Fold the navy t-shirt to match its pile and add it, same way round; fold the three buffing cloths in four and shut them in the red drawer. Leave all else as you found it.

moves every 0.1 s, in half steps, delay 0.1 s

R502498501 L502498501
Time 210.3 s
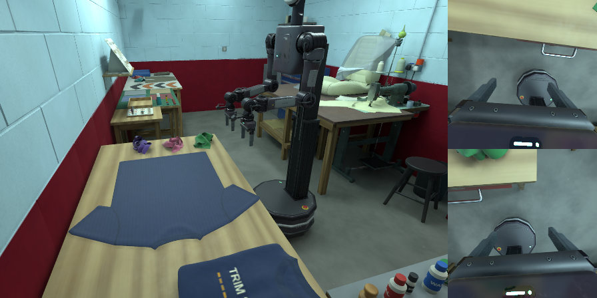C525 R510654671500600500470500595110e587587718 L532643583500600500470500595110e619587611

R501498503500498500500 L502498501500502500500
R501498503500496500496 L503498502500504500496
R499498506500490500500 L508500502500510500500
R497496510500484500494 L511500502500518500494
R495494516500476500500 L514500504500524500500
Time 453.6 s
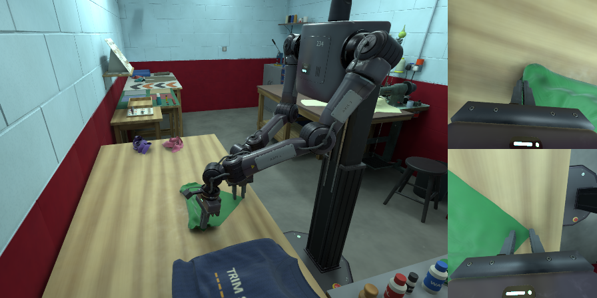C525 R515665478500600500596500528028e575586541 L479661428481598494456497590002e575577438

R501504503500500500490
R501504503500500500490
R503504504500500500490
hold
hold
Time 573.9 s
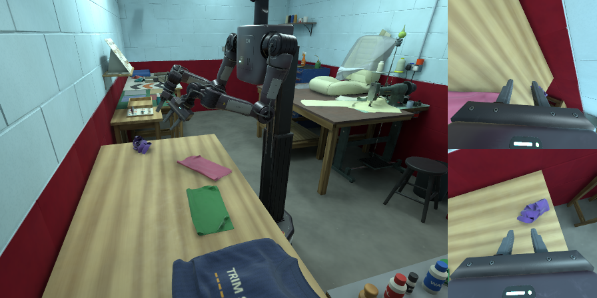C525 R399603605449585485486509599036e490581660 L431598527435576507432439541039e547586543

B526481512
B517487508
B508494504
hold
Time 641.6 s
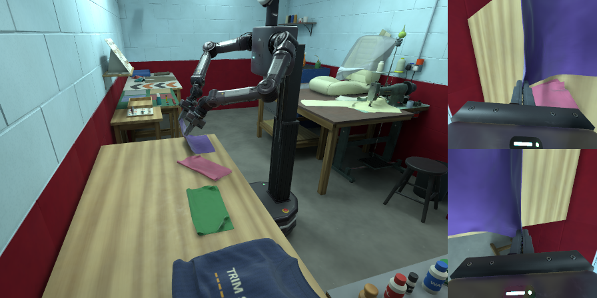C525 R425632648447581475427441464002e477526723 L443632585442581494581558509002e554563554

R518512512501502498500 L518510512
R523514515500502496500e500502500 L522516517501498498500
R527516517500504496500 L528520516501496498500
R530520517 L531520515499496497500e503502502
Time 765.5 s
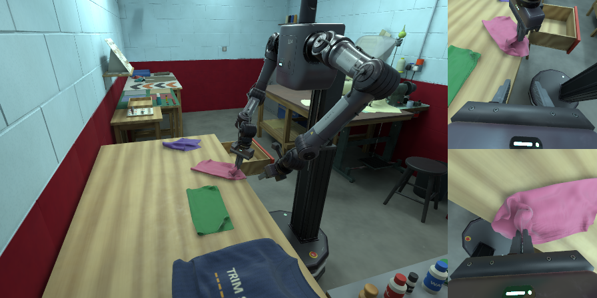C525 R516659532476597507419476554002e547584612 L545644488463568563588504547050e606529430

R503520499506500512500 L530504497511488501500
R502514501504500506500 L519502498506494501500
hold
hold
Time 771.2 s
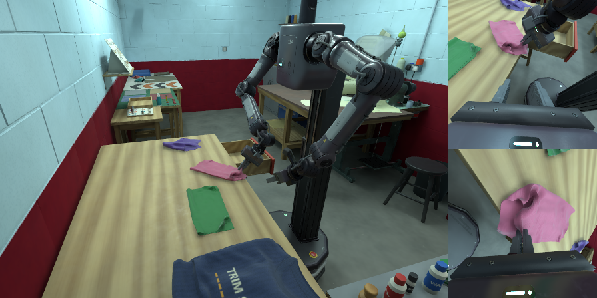C525 R519662535442581508420442511002e531575606 L552646486457562566583500555050e608530430

hold
hold
hold
hold
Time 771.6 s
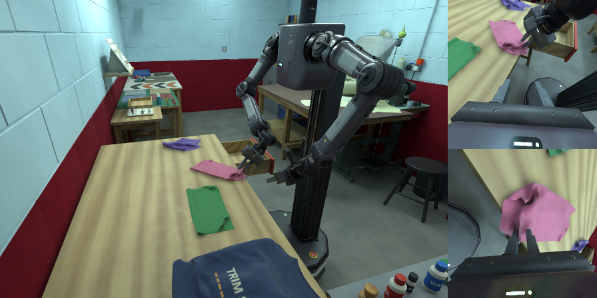C525 R520662535442581508420442511022e531575606 L552646486457562566583500555050e608530430

hold
hold
R499498502
R492488503
R488478506
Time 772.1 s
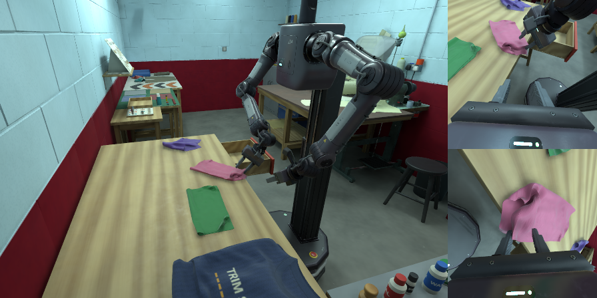C525 R520662535442581508420442511040e531575606 L552646486457562566583500555050e608530430

R510480503
R535486497
R547488494
R547490494 L504498502
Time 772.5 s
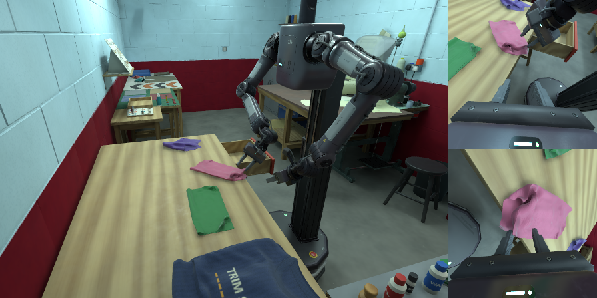C525 R523658534442581508420442511040e531575608 L552646487457562566583500555050e608530430

R538492496
R525494499
R513498500
hold
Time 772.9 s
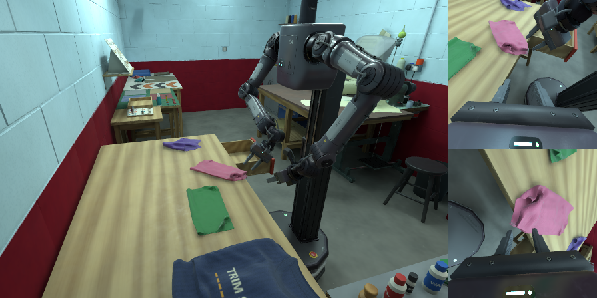C525 R530657533442581508420442511040e534577606 L552646486457562566583500555050e608530430

hold
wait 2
L497500501 B498500500
L493500501500498500500 B495501500
L488498503 B493502499
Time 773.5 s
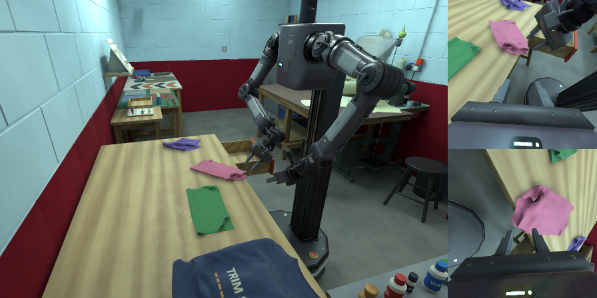C525 R531657533442581508420442511040e534577606 L552646486457562566583500555050e608530431

L486498502 B492502499
R504498502 L480498499 B490502499
L476498499 B488502499
L475498501 B486503499
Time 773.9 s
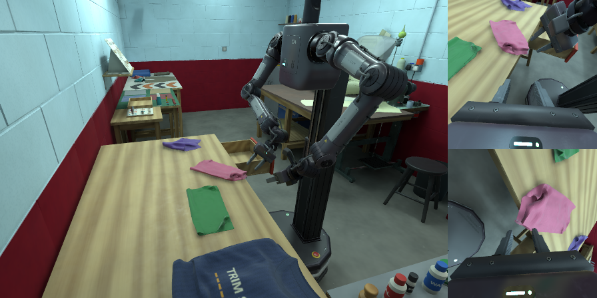C525 R535657533442581508420442511040e538577606 L552646486456562566583500556050e611531431

L475498501 B486503499
L473498500 B485503499
L471498500 B485503499
L471498500 B485503499
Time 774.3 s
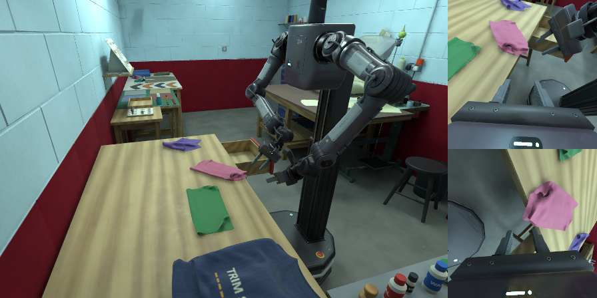C525 R541657534442581508420442512040e545577607 L552646486457562566583500555050e615532431

L473500501 B486503499
L475500501 B486502499
L476498500500498500500 B487502499
L480498500 B489502499
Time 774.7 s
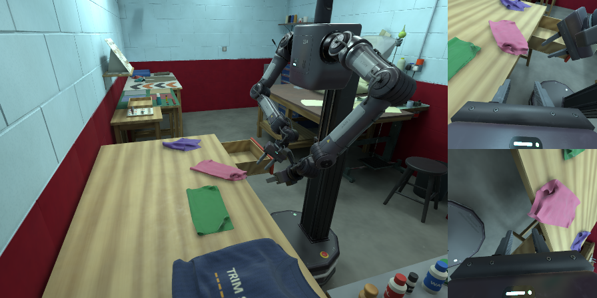C525 R548657534442581508420442512040e551577607 L552646486457562566583500555050e619534432

L484498501 B491502499
L486498502 B492502499
L488498501 B494501500
L495500502 B496501500
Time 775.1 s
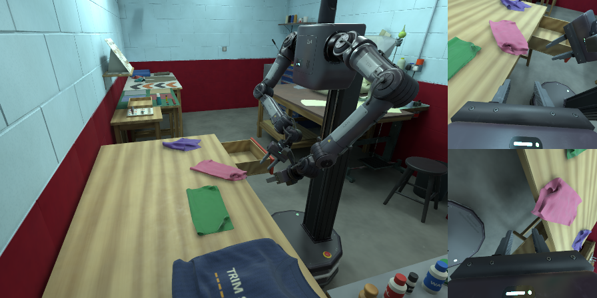C525 R552657534442581509420442512040e556577607 L552646487457562566583499556050e621536432

hold
L501498503
hold
hold
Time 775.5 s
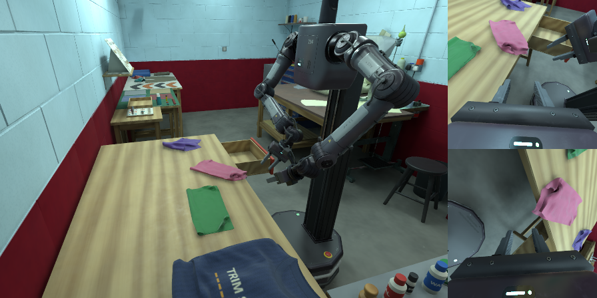C525 R552657534442581509420442512040e557577607 L552646486456562566583499556050e622536432

hold
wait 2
R501498503 L501498503
Re500512504 Le504504497
Re501522507 L501496503e506506496
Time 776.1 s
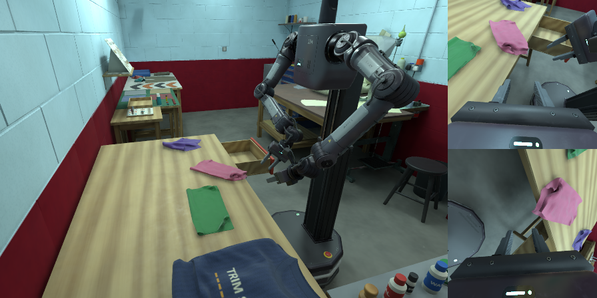C525 R552657534442581509420442512040e557577607 L552646486456562566583499556050e622536432

R501498503e502528510 Le509508495
Re502530510 Le509508495
Re504534511 Le511510494
Re504538511 Le513512495
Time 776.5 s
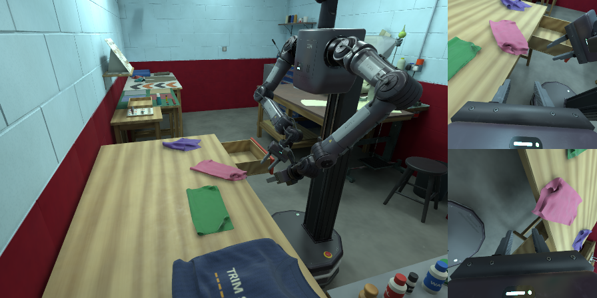C525 R552657535442581509420442512040e557583610 L552645487456562566583500556050e624537431

Re506542511 Le513514495
Re506544511 Le515514496
R502498501e507546510 Le515514496
Re509548509 L501498503e516516499
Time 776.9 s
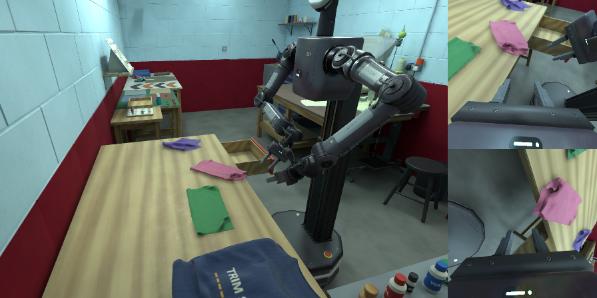C525 R552657535442581509420442512040e558592613 L552645486456562565583500556050e627540430

R501498503e510548507 Le516516499
Re510546507 Le516516499
Re509544504 Le515516501
Re508540502 Le513516500
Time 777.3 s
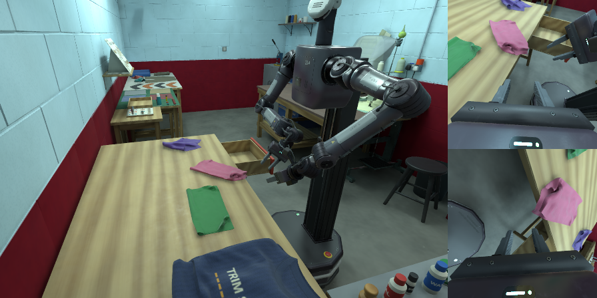C525 R552656534442581509420442512040e560602615 L552645486456562565583500556050e631543430

Re506534501 Le511514501
Re506530501 L501500503e511512501
R501500503e504524500 Le508512502
Re503518499 Le506508501
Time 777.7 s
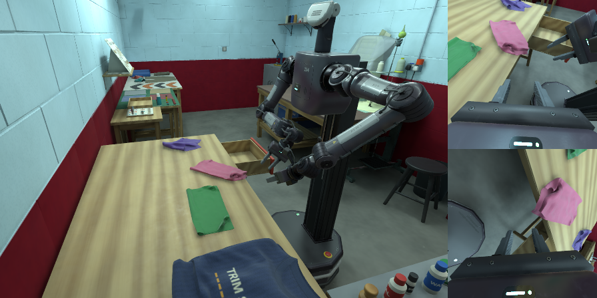C525 R552656534442581509420442512040e562610616 L552646487456562566583499556050e634546430

R501502503
hold
R502500501
hold
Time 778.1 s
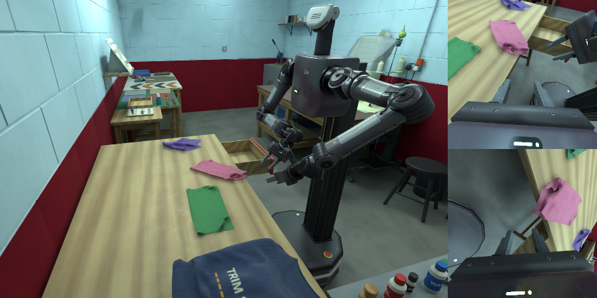C525 R552657535442581509420442512040e562612616 L552645487457562566583499556050e635547430

hold
hold
R497502501501500503540
R494504499500500504540
R490508498500502509540
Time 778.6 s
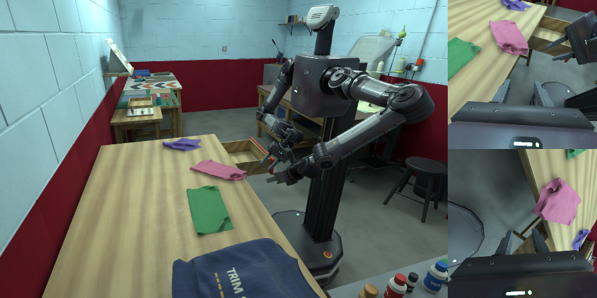C525 R552657534441580509421440512040e562612616 L552646487456562566583499556050e635547430

R484512497502504514540
R476516495504504520540
R472518494505504522540
R471518491504504524536
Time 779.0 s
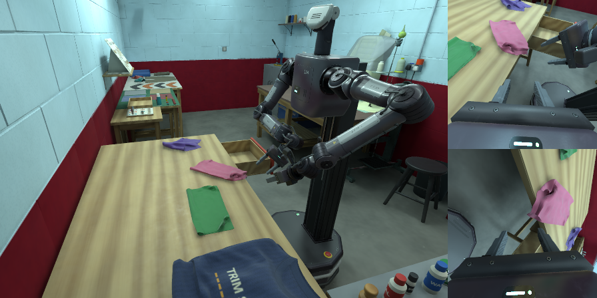C525 R547660533432572512429431512072e557609611 L552646487456562566583499556050e635547430

R469520490504504524500
R470522493504504524500
R472524494504504524500
R471522491506506525500
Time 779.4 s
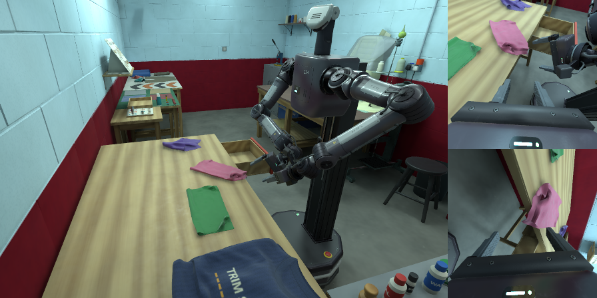C525 R540665531420558517443418512100e553605601 L552646487457562566583499556050e635547430

R469518490504506524500
R465508495503502517500
R458502500500500509500
R447500508
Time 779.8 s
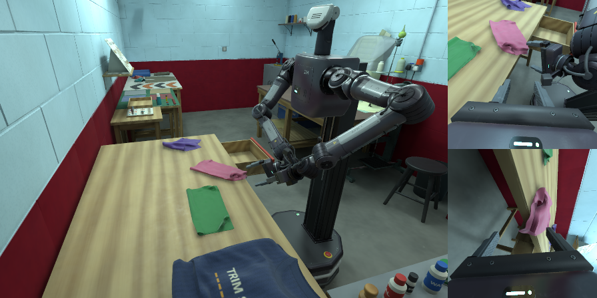C525 R533668529413544521457410510100e553603591 L552646486456562566583499556050e635547430

R441500517500500500500
R444498520
R453498520
R466498515
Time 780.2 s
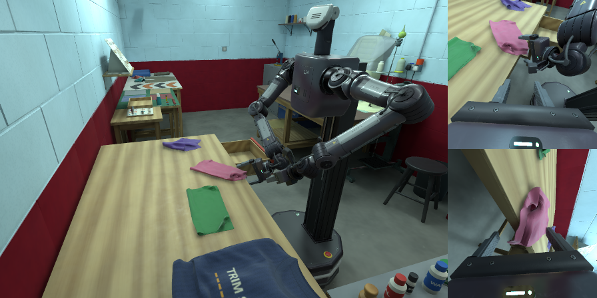C525 R520668532413544522457410511100e548600594 L552646487457562566583499556050e635547430

R480498510
hold
R499498502
hold
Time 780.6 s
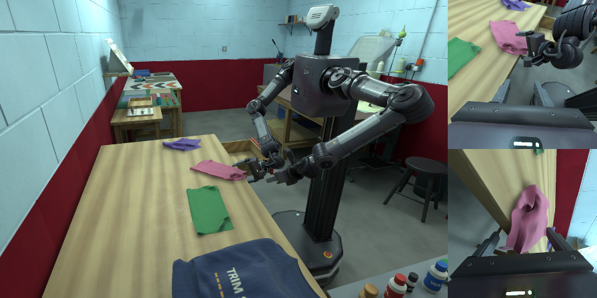C525 R516668533413544521457410511100e546598596 L552646487456562566583499556050e635547430

hold
R501500503500500500494
hold
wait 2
R503496504500500500491
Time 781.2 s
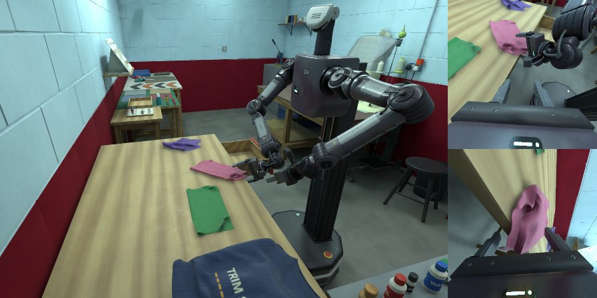C525 R516668533413544521457410510094e546598596 L552646487457562566583499556050e635547430

R504492506
R507492510500500500489
R509492509
R513492506500500500488
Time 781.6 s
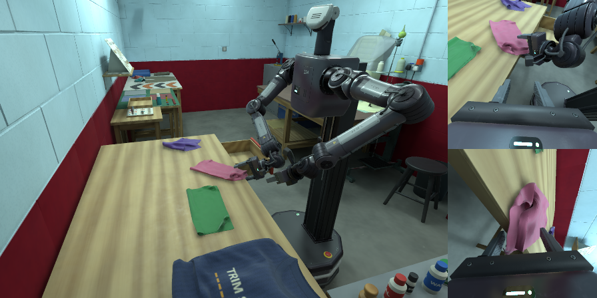C525 R517667534413544521457410510074e545598597 L552646487457562566583499556050e635547430

R514492504
R516492503499500502487
R519492502
R518484500499502502485
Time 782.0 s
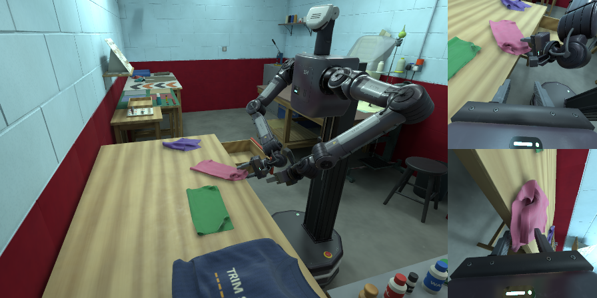C525 R520667535413544521457410510050e546599598 L552646486457562566583499556050e635547430

R521482499
R519486498498500499488
R513494500
R507496499
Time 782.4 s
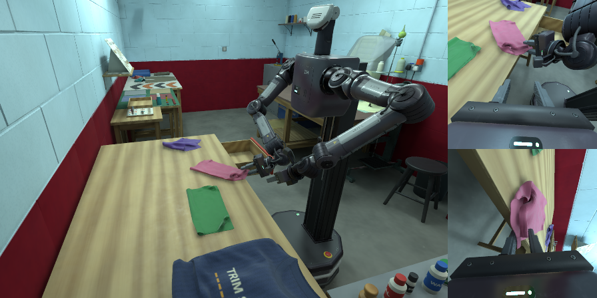C525 R524664534413544521457410511024e546599598 L552645487456562566583500556050e635546430

R506498501
R506498501
hold
hold
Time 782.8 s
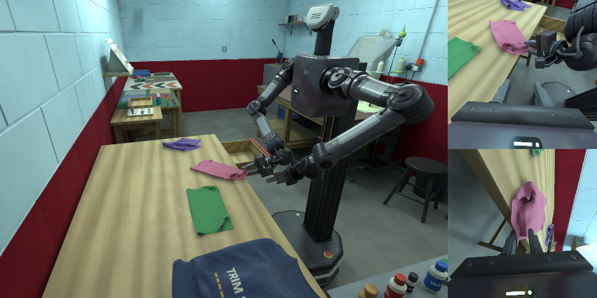C525 R524664534413544522457410511024e547600598 L552646487457562566583499556050e635547430

hold
hold
R501500503500500500476
R501502503
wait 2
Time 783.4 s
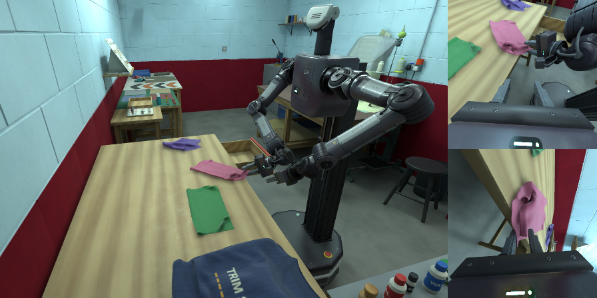C525 R524664534413544522457410511024e547600598 L552646487457562566583499556050e635547430

hold
hold
hold
hold
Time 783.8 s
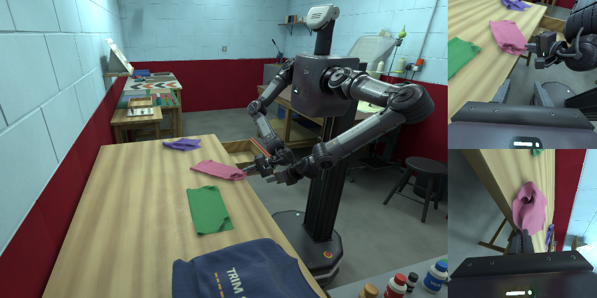C525 R524664534413544522457410511003e547600598 L552646487456562566583499556050e635547430

R501496503 L502500501
R501490503
R502484501e502488496 Le492498498
R502478501e503478495 Le487494499
R501474503e503472495 L501500503e486492498
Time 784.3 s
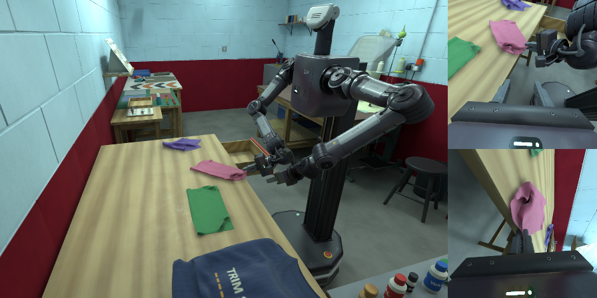C525 R524662534413544522457410511003e547599598 L552646486457562566583499556050e635546430

R501470503e502470496 Le485492499
R501466503e502466496 Le483490499
R501462503e500464496 Le482488500
R502460501e500460496 Le482488500
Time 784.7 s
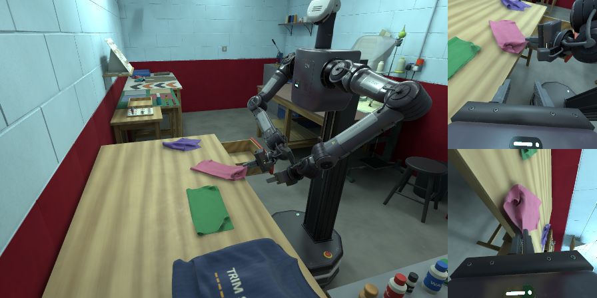C525 R524656534413544522457410511003e547592598 L552646486457562566583499556050e632544430

R502458501e500458496 Le481488502
R501458503e500458496 Le481488502
R501456503e502458496 Le481488502
R501458503e502458496 Le482488505
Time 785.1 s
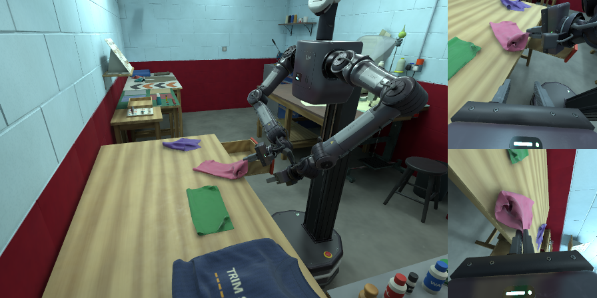C525 R524647534413544522457410511003e547583598 L552646486456561566583499556050e628541430

R501460503e500460496 Le482488505
R501462503499500502500e500464496 Le484490506
R502466501e500468496 Le487490505
R502470501e500470496 Le489492506
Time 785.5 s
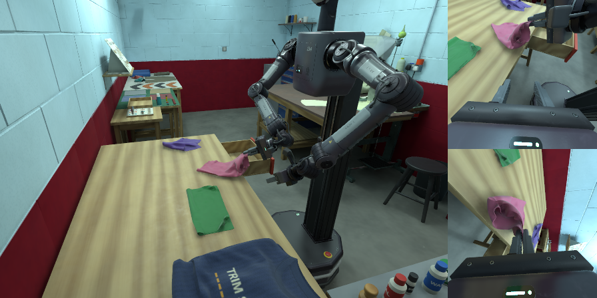C525 R524638534413544521457410511003e547574598 L552646486456561566583499556050e624538431

R501474503e501474498 L502496501e491492505
R501480503e501480498 Le492494503
R503486504e501488498
R501490503e501492498
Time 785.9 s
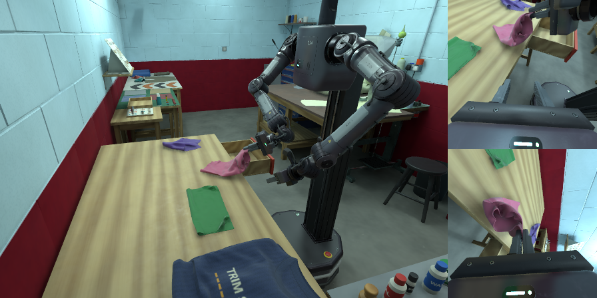C525 R524633534413544521457410511003e547569598 L552646486457562566583499556050e622536432

hold
hold
hold
R500492504499498493500
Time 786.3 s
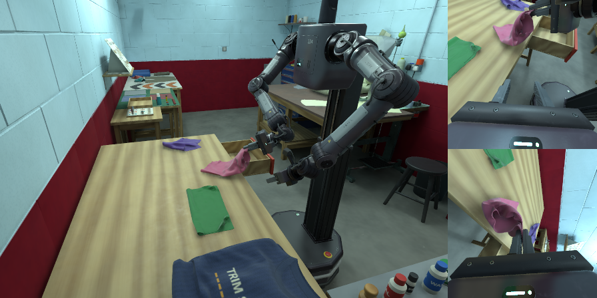C525 R524632534413544521458410511003e547568598 L552646486456562566583499556050e622536432

R494482508498496486500
R486472516497492479500
R480464519496490471500
R480458519494490466500
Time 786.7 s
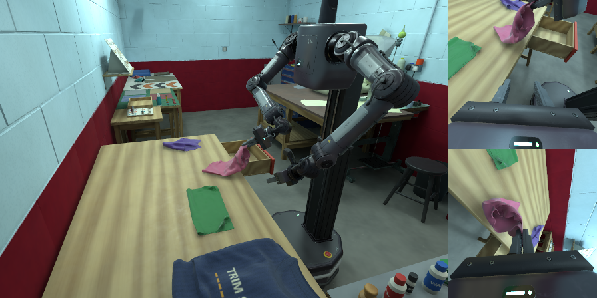C525 R522627536418555517446417510003e545568605 L552646486456562566583499556050e622536432

R482456520494488466500
R481456517496488467500
R482458516495488469500
R487468514496492476500
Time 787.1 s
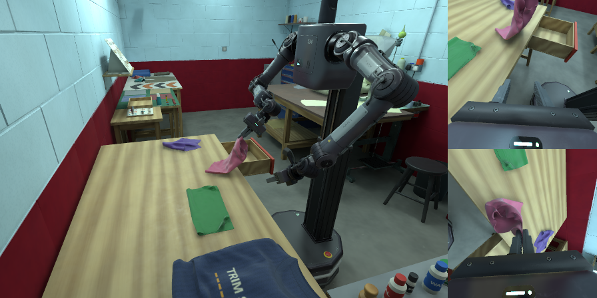C525 R517618539435576508425434507003e550572622 L552646487456562566583499556050e622536432

R490478513498494486500
R494488508499498493500 L501498503
hold
hold
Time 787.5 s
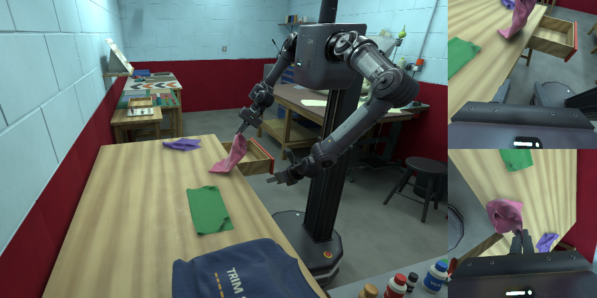C525 R515614541443582504418443505003e560578625 L552646486456562566583499556050e622536432

R501498503500500500500
hold
hold
hold
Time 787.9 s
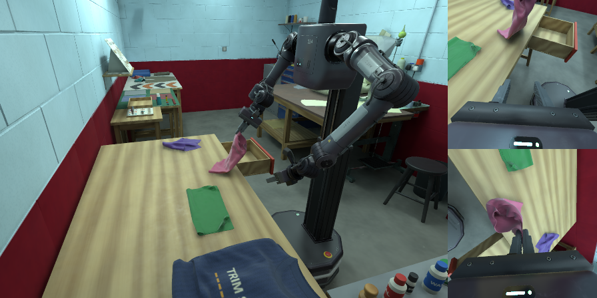C525 R515614541443582504418443505003e560578625 L552646487456562566583499556050e622536432

hold
hold
hold
hold
L495488511500496500500
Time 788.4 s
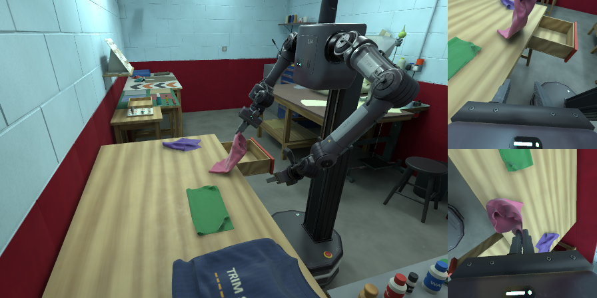C525 R515614541443582504418443505003e560578625 L552646486456562566583499556050e622536432

L485476522498494499500
L474462536498490499500
L464448547498484499500
L462442553498482499500
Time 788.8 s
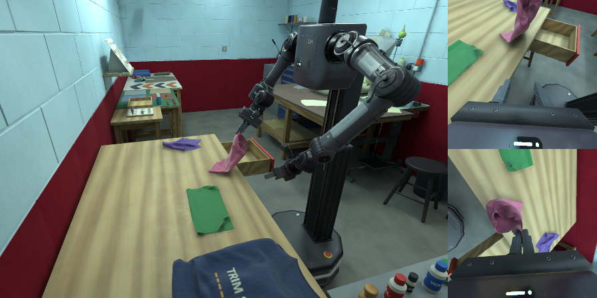C525 R515614541443582504418443505003e560578625 L549641491454562563580499559050e623534432

L462442553498484499500
L462442553498484499500
L464444549498484499500
L472456540498486499500
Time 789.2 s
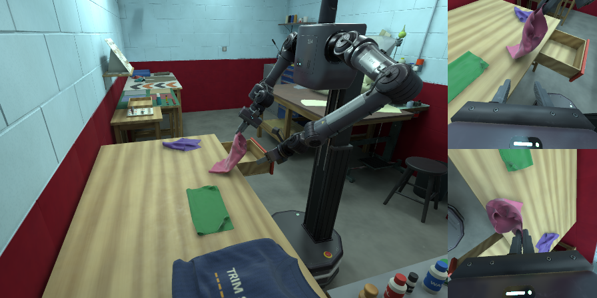C525 R515614541443582504418443506003e560578625 L540629502446564556572500570050e623533431

L483470527498492499500
L493486514
L497496505499498502500
L501498503
